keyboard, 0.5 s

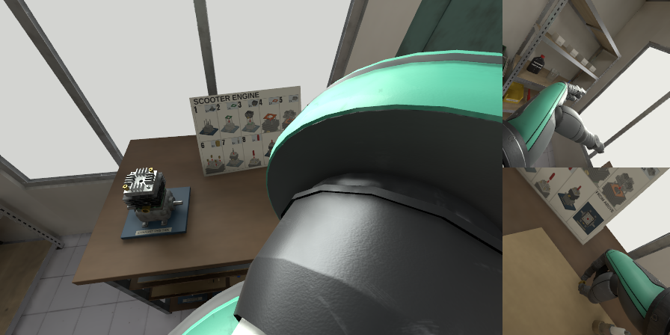R 308 604 534, 0 100 1, -49 -1 87, 0, tips 15 36 124, 16 56 125, 6 43 69, -10 40 61, -21 40 55. L -552 123 -160, -6 9 99, 99 14 5, 96, tips 15 12 123, 21 -106 124, 4 -106 125, -13 -107 122, -28 -104 102. Base. Head -54 48. Camera 643, 0 74 67, 100 0 0

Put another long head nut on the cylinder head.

R> r22 middle 0 0 -3 ring 0 0 -2 little 0 0 -1
